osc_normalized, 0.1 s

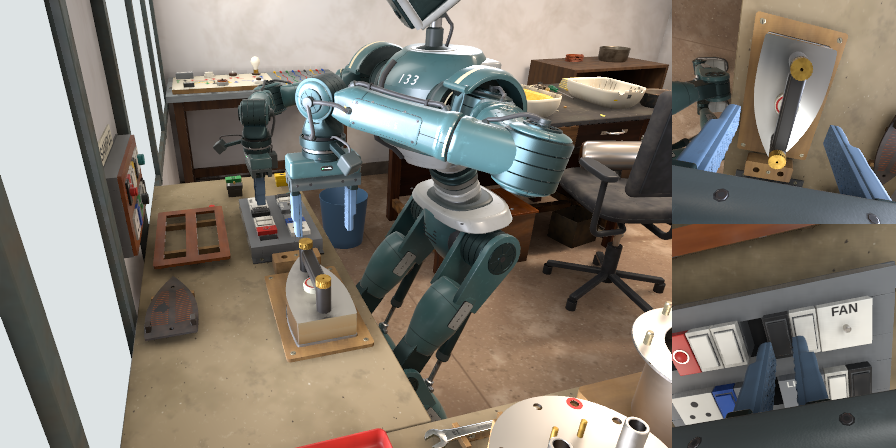R 411 -121 77, 1 0 -100, -7 -100 0, 17. L 399 297 195, 0 0 -100, 99 -11 0, 75. Base. Camera 649 979 560, -33 -83 -45, -93 37 0

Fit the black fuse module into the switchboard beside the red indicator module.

[0.008, -0.092, 0.009, -0.001, 0.002, 0.154, 0.05, 0.000, 0.000, 0.000, 0.000, 0.000, 0.000, -0.36, 0.000, 0.000, 0.000]
